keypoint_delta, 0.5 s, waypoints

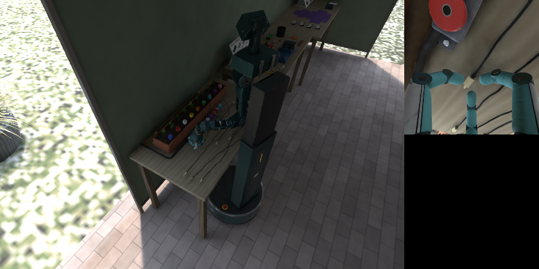R -58 1321 1109, -5 100 -8, 85 0 -52, 33, tips 0 -25 137, 22 12 136, -22 12 136. Base. Camera 2154, -1 73 68, 100 1 0

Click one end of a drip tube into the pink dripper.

R501512500494499502502501498t500500500i500500500m500500500 B500500501
